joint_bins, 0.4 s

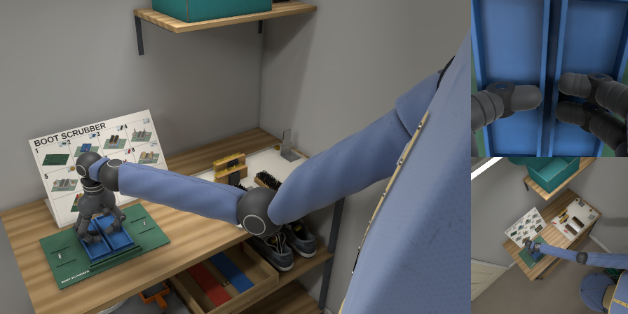R joints 40 -8 -8 54 4 -94 -62, 973 -44 15, 0 2 -100, 36 93 2, 13, tips 0 -19 157, 15 16 160, -15 16 160. Torso joints 925. Base. Camera 83 538 901, 48 -71 -52, -83 -56 1

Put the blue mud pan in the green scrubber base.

129 128 128 129 128 127 128 30 128 117 132 128 138 132 128 138 132 128 128 128 128
